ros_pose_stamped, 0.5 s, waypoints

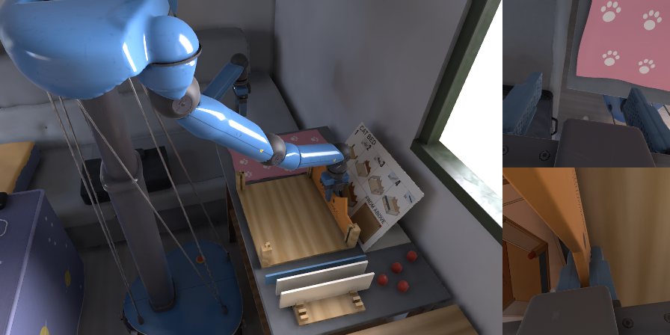R 614 -88 71, 0 0 -100, -100 1 0, 12. L 379 427 202, 0 0 -100, 0 -100 0, 94. Base. Camera 67 -931 1082, 19 72 -67, 97 -26 0
right_pose: {position: {x: 0.6141, y: -0.0876, z: 0.0709}, orientation: {x: 0.704, y: -0.710, z: 0.001, w: 0.001}}
right_gripper: {position: 0.0119}
left_pose: {position: {x: 0.3785, y: 0.4268, z: 0.2020}, orientation: {x: -1.000, y: -0.001, z: -0.002, w: 0.001}}
left_gripper: {position: 0.0940}
base: {forward: 0.0000, left: 0.0000, turn_left: 0.000}

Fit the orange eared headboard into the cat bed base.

right_pose: {position: {x: 0.6145, y: -0.0879, z: 0.0682}, orientation: {x: 0.704, y: -0.710, z: 0.000, w: 0.001}}
right_gripper: {position: 0.0000}
left_pose: {position: {x: 0.3778, y: 0.4266, z: 0.2023}, orientation: {x: -1.000, y: -0.001, z: -0.002, w: 0.001}}
base: {forward: 0.0001, left: 0.0001, turn_left: 0.000}
